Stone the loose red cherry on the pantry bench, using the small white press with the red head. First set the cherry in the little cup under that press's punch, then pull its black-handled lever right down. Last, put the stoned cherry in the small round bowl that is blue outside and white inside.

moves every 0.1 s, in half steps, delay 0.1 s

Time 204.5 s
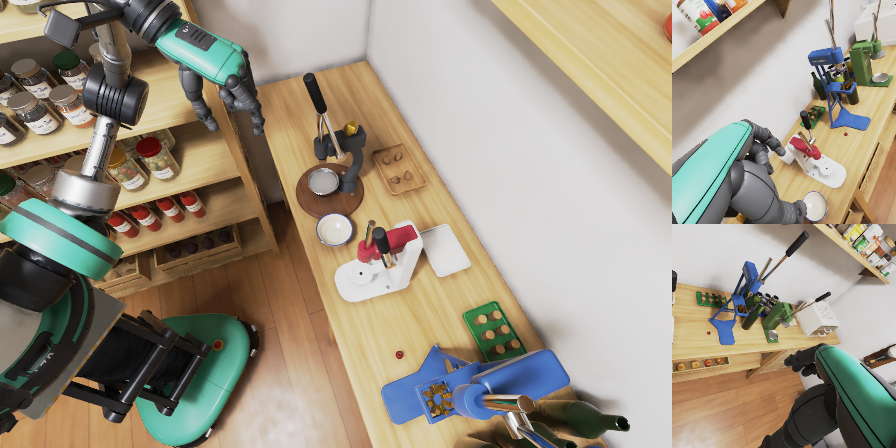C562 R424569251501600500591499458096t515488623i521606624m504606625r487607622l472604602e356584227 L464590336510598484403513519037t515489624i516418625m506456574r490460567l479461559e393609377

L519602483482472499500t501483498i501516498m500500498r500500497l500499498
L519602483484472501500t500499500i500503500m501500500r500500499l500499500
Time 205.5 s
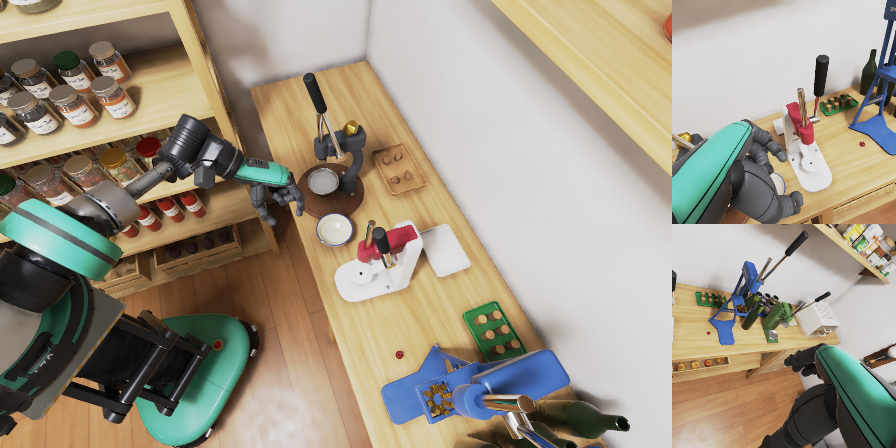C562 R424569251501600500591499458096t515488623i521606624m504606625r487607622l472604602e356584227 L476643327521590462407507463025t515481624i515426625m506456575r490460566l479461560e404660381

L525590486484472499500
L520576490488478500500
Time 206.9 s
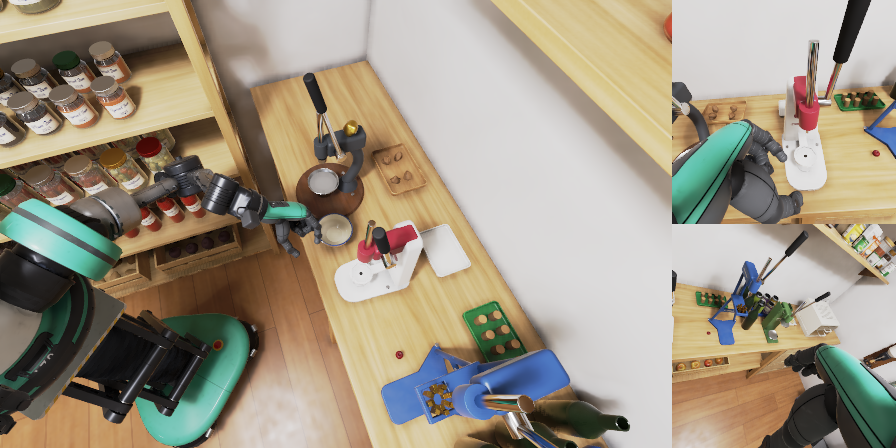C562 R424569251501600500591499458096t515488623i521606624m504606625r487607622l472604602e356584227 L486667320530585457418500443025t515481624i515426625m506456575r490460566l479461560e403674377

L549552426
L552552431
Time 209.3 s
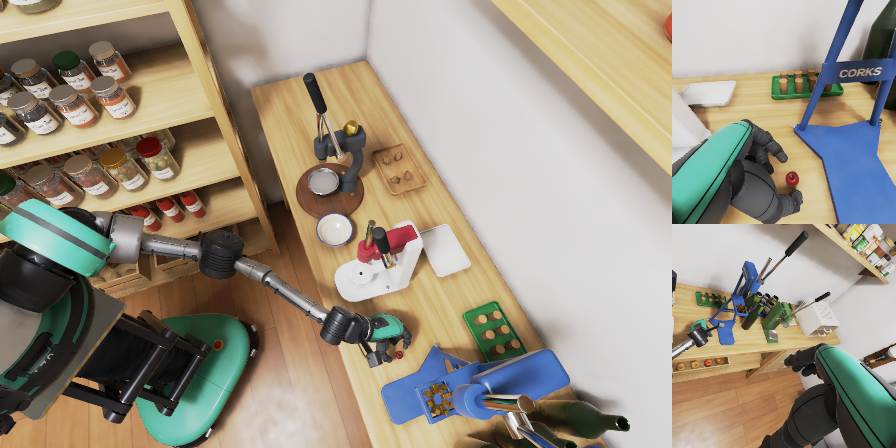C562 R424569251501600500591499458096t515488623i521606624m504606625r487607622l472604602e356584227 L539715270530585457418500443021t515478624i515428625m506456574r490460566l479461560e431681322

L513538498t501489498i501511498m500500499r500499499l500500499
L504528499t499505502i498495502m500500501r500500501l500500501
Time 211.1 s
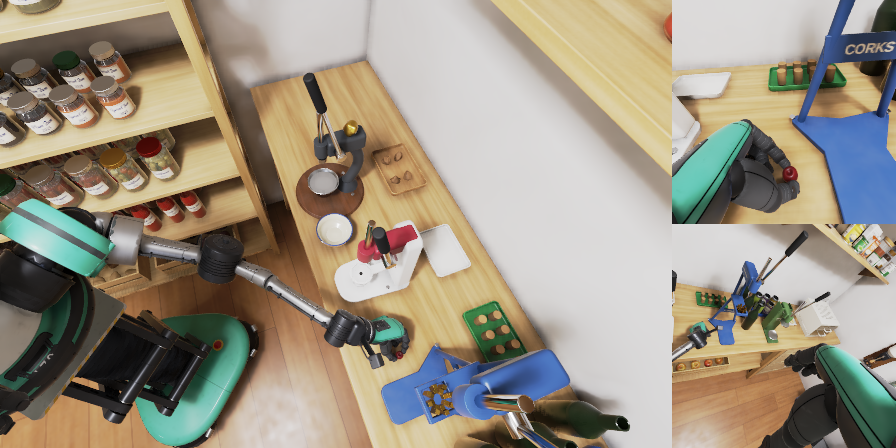C562 R424569251501600500591499458096t515488623i521606624m504606625r487607622l472604602e356584227 L541722270530585457418500443006t516468625i516437626m506456574r490460566l478461560e431681320

L500500500t500488496
L498492502m500500497r500500497l501500497
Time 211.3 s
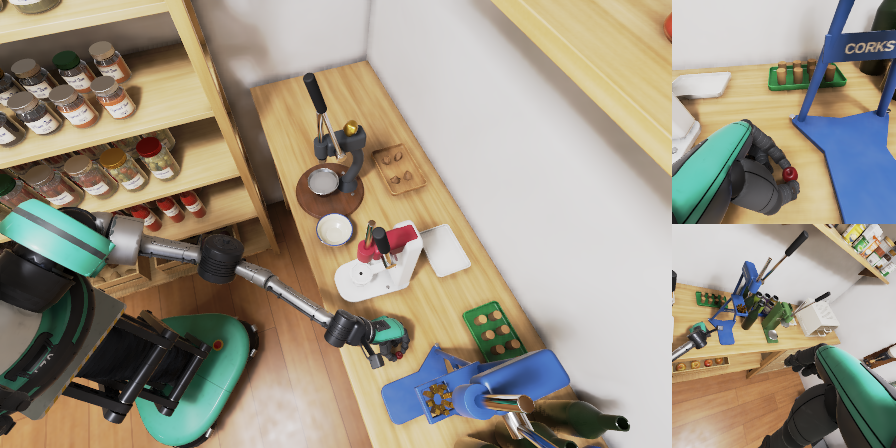C562 R424569251501600500591499458096t515488623i521606624m504606625r487607622l472604602e356584227 L541722270530585457418500443006t516468624i515439625m506456573r490460565l479461559e431681320

L495484503500498500500i502510497m500500497r500500497l501500497
L490470510498494498500t501493498i501507498m500500497
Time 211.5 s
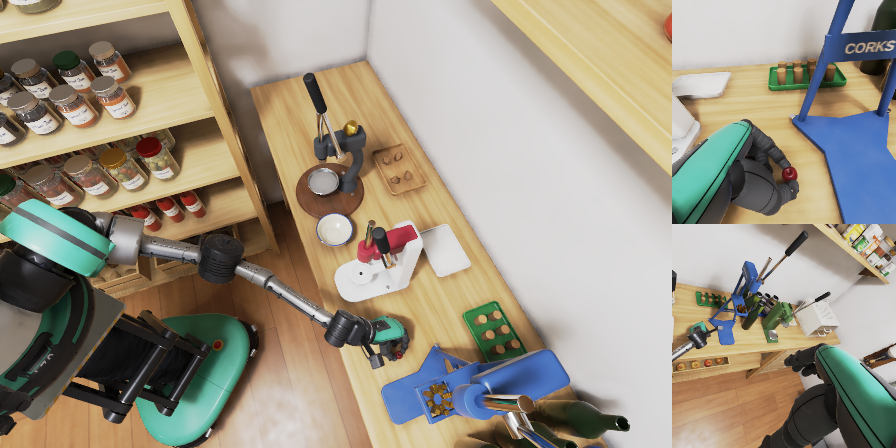C562 R424569251501600500591499458096t515488623i521606624m504606625r487607622l472604602e356584227 L541722270530585457418500443005t515467624i515439625m506456571r490460563l479461557e431681320

L480460521498490498500t501496499i501504499m500500497r500500497l500500498
L460452539498480498500m500500497r500499498l500499499
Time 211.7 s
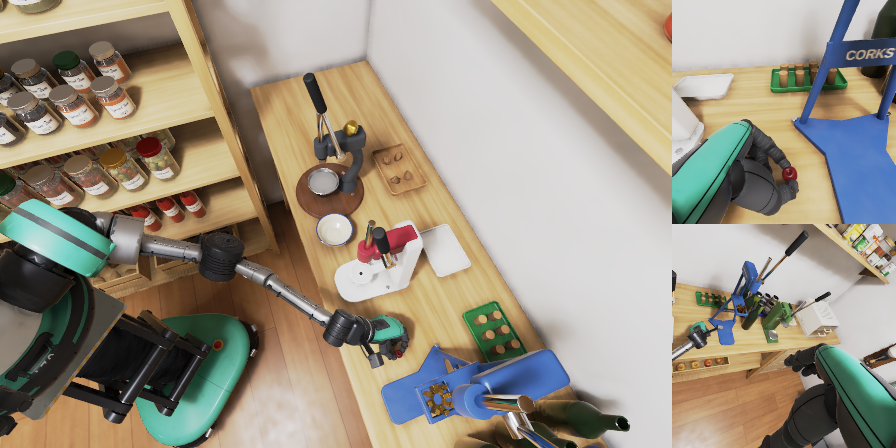C562 R424569251501600500591499458096t515488623i521606624m504606625r487607622l472604602e356584227 L540719271531585457419500441005t515467624i516439625m506456569r490460561l479461555e431682322

L441448554498470498500t501494498i501506498m500500497l500499499
L430450566496464497500t501493498i501507498r500499499l500499499
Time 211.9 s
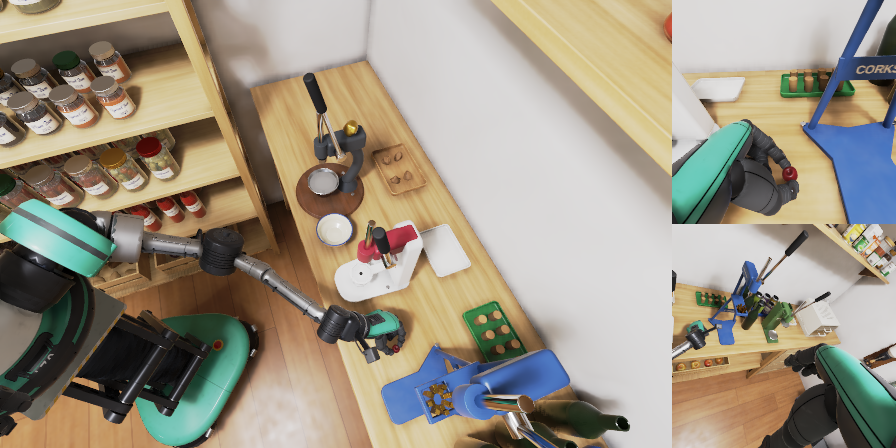C562 R424569251501600500591499458096t515488623i521606624m504606625r487607622l472604602e356584227 L537714275535584459423501436006t516468624i516438626m506456567r490460560l479461554e430683327

L426458569496462497500t501492498i501508497m500499498r499499498l500499499e473514568
L427466574499462496500t501490498i501509497m500499498l500499498
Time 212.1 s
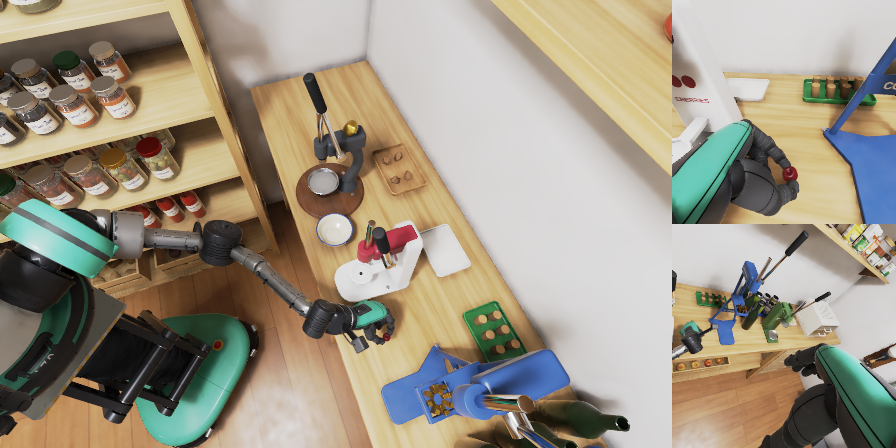C562 R424569251501600500591499458096t515488623i521606624m504606625r487607622l472604602e356584227 L530709281541583462432501427005t516468624i516439625m506456566r490459559l479460553e427686334

L430470578501462496500i501510497
L435478585501464496500t501489497m500500498r500499498
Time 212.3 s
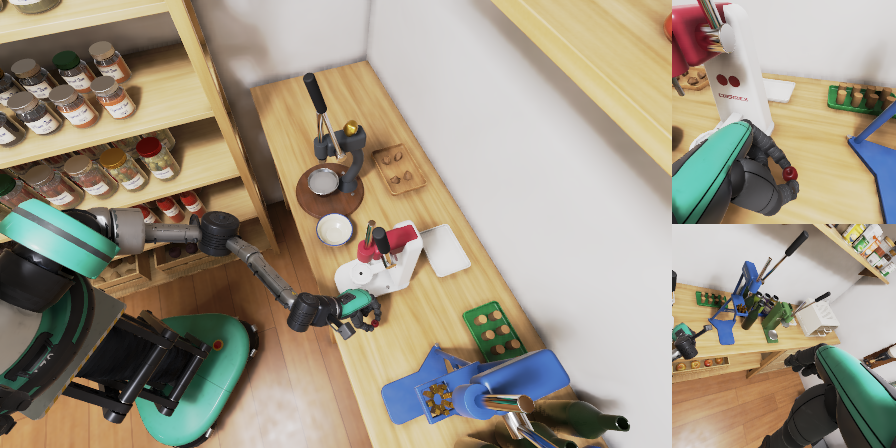C562 R424569251501600500591499458096t515488623i521606624m504606625r487607622l472604602e356584227 L522705289548582468442501418006t516468624i516439625m506455565r490459558l478459553e424687341

L442484589500464498500i502511497l500499499
L454492581500468500500r500499499
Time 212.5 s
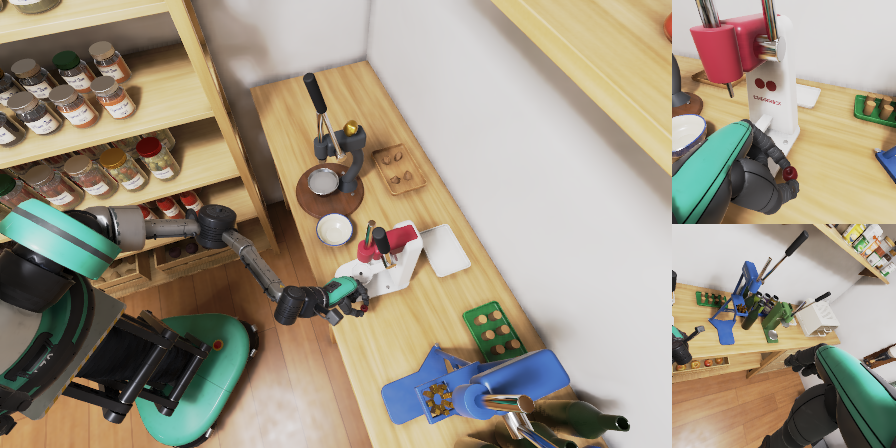C562 R424569251501600500591499458096t515488623i521606624m504606625r487607622l472604602e356584227 L514702300554581476456502410005t516467624i515439625m506455563r490458557l478459552e419688349

L467496567500472500500
L478500549500480502500e489494524
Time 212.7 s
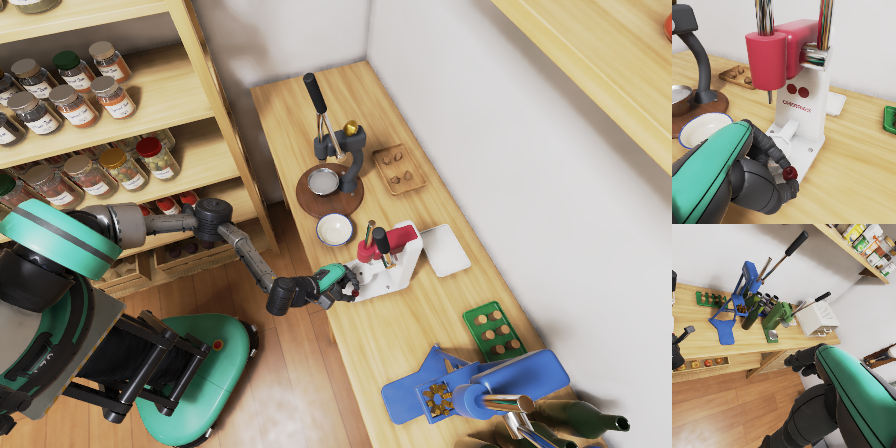C562 R424569251501600500591499458096t515488623i521606624m504606625r487607622l472604602e356584227 L510701308556580481466502406005t516467624i516439625m506455563r490458556l478458551e417688353

L487502534500486502500
L494500519500492502500t501491497i501509497
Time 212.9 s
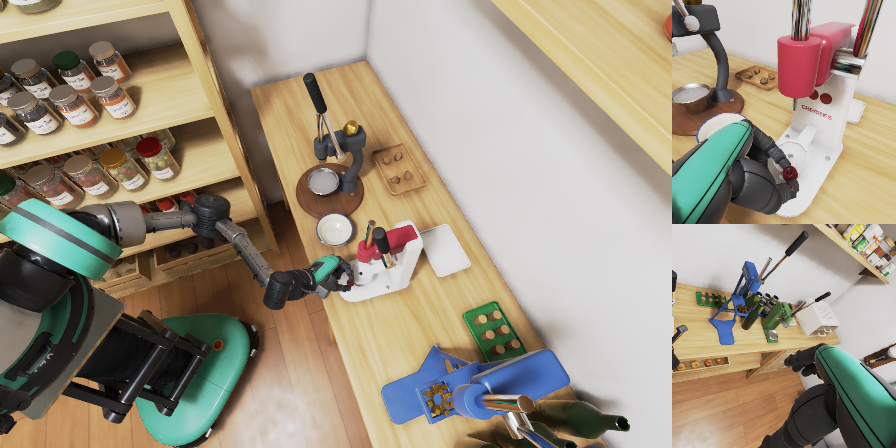C562 R424569251501600500591499458096t515488623i521606624m504606625r487607622l472604602e356584227 L508701312557580484471502404005t516467624i516439625m506455563r490457556l478458551e416688354

L497500507t500495498i500506498
Lt500496499i500505499m500500502r500500501l501501501
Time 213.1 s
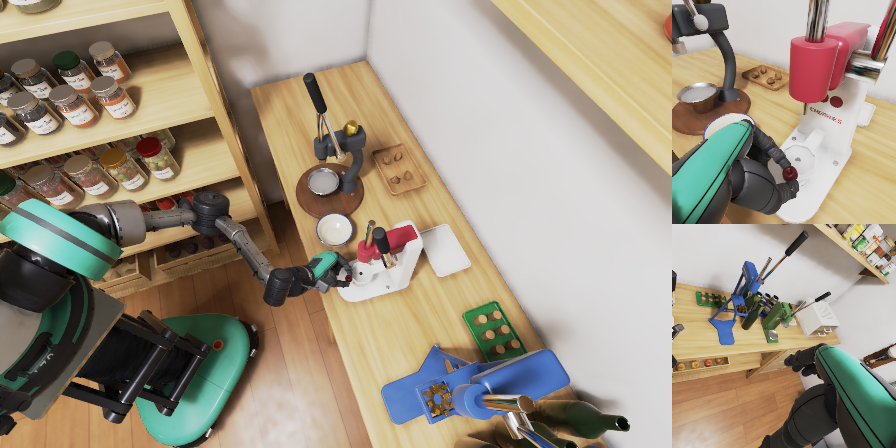C562 R424569251501600500591499458096t515488623i521606624m504606625r487607622l472604602e356584227 L508701315557581486474502403005t516467624i516439625m506455563r490457556l478458551e416687355

Lm500501503r500500502l501501502
L504500501r500501502
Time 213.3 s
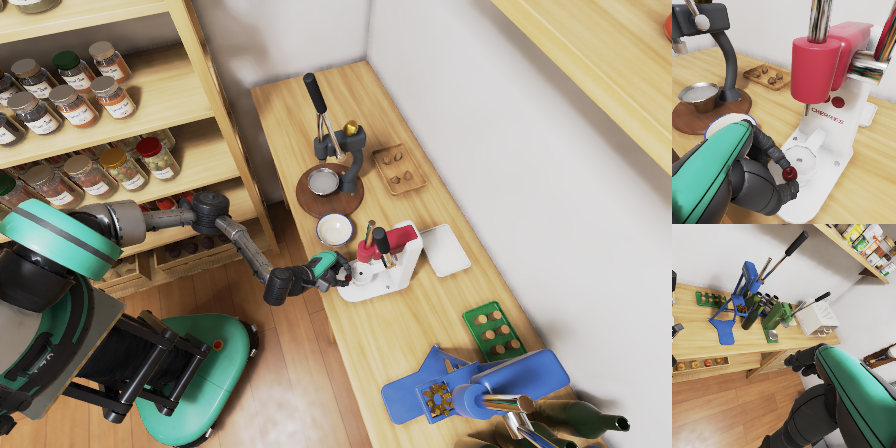C562 R424569251501600500591499458096t515488623i521606624m504606625r487607622l472604602e356584227 L508701315557581486474501403006t516468624i515438626m506455564r490458557l478458551e416687355

L518502512m500500502l500501502
L534506523
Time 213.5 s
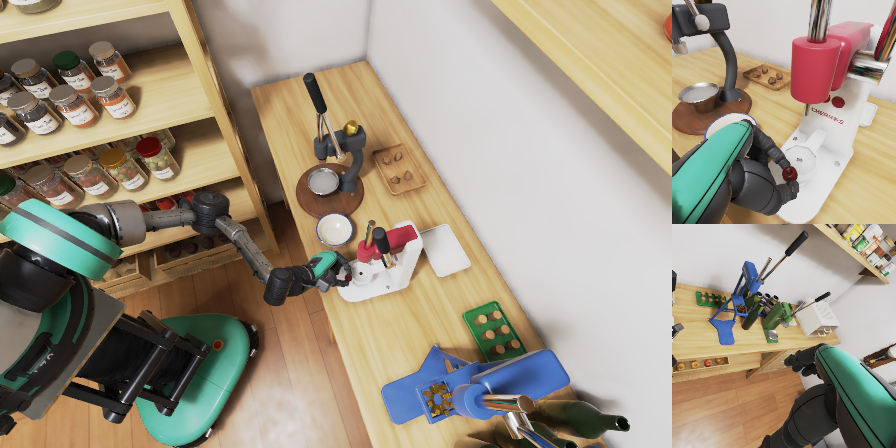C562 R424569251501600500591499458096t515488623i521606624m504606625r487607622l472604602e356584227 L508702315557581486474501403006t516468624i515438626m506456565r490458558l479459553e416687355

L543512529
L540516526i501506498m500500501r500500501
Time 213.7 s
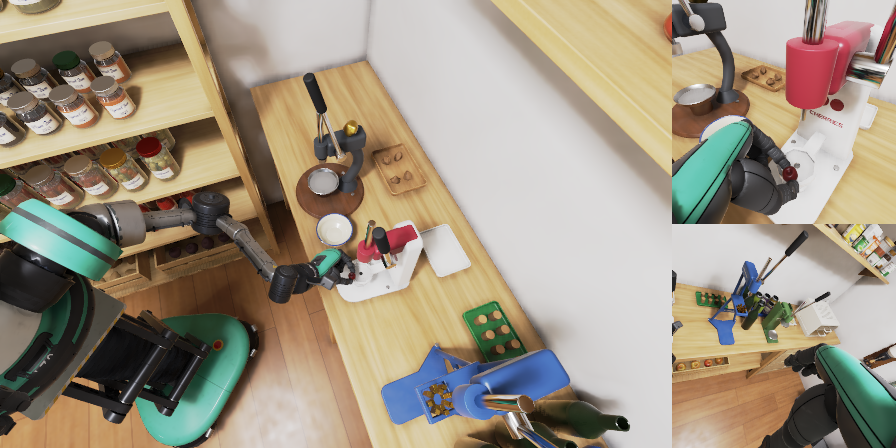C562 R424569251501600500591499458096t515488623i521606624m504606625r487607622l472604602e356584227 L511702317557581486474502403006t516468624i515438626m507456566r490458558l478460553e417687355

L525518517t501493499i501507498
L509518506t501492498i501508497m500500499r500499499l501499499
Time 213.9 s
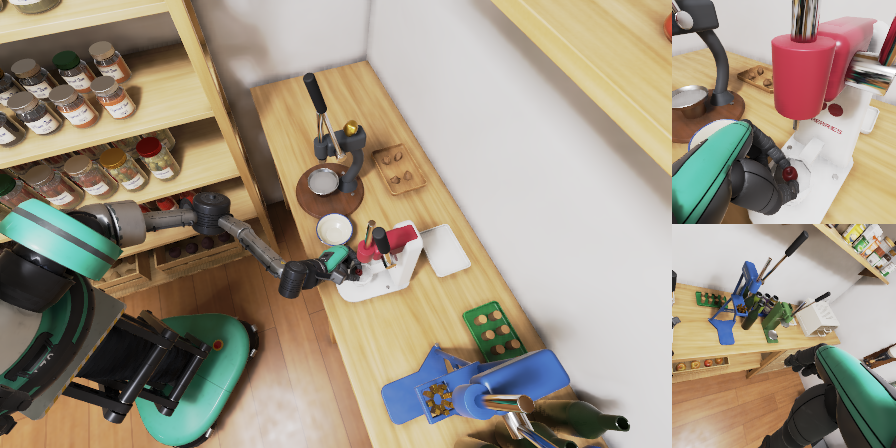C562 R424569251501600500591499458096t515488623i521606624m504606625r487607622l472604602e356584227 L516704320557581486474501403006t516468624i515438626m507456566r490459559l478460554e417687354

L500520500t501493498i501506498
L498518500t501495499i501505499
